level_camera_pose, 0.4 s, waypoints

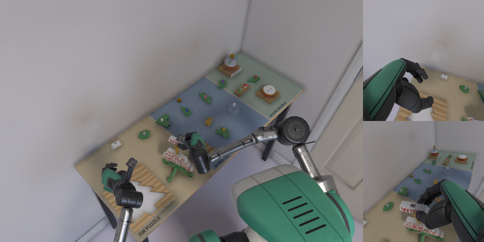R 4 995 688, -57 73 38, 54 -2 84, 11, tips 16 33 124, 23 59 125, 6 59 125, -10 43 56, -22 42 51. L -216 951 540, 17 70 69, 97 0 -25, 40, tips 15 -19 124, 24 -74 125, 7 -74 125, -10 -40 66, -21 -39 60. Base. Camera 1235, 0 78 63, 100 0 0
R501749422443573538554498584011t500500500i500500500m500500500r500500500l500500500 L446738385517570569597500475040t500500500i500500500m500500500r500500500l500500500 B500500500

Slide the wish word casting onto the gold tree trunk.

R501755423443573539554497584000t502520493i499488495m499491496r500499500
